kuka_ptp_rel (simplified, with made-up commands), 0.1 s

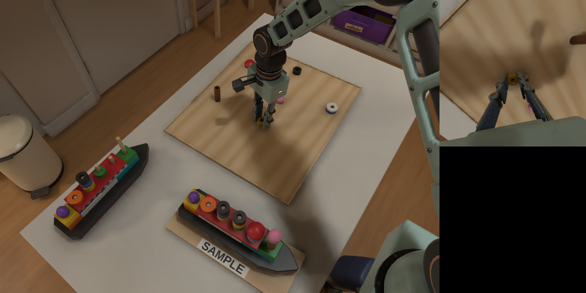R joints 43 57 15 89 -20 38 -92, 490 -297 33, 0 0 -100, 96 -29 0, 26. Torso joints 386. Base. Camera 218 230 767, 35 -42 -83, -79 -61 -2

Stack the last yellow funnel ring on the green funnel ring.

PTP_REL {A1 0.08, A2 -0.37, A3 0.10, A4 0.14, A5 0.07, A6 0.25, A7 -0.05}
GRIP(13.8)
